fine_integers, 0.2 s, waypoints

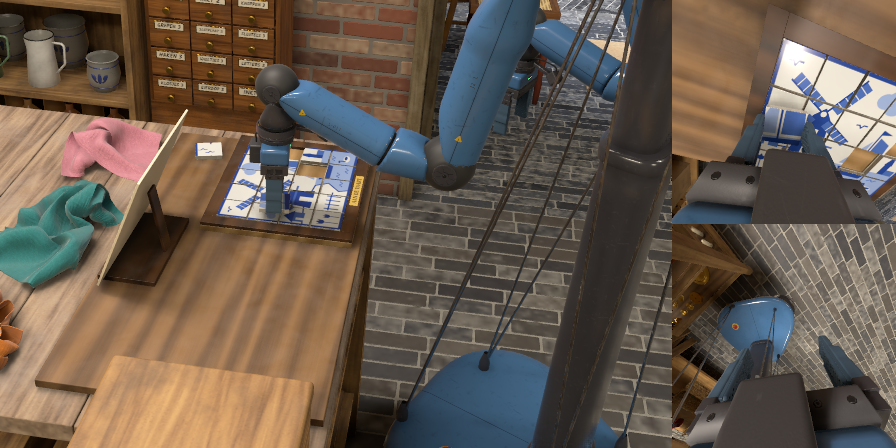R 220 -231 61, 0 0 -100, 0 -100 0, 94. L 416 354 68, 0 1 -100, 57 -82 0, 54. Base. Camera -466 1496 983, 45 -70 -56, -82 -57 5
21979,-23064,6146,31408,23,8,9400,41648,35418,6766,-29911,-9397,-64,5377,0,0,0

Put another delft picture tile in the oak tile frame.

21976,-23040,6150,31413,23,11,9400,43168,28743,6713,-30262,-8576,-39,4377,10,-13,-1
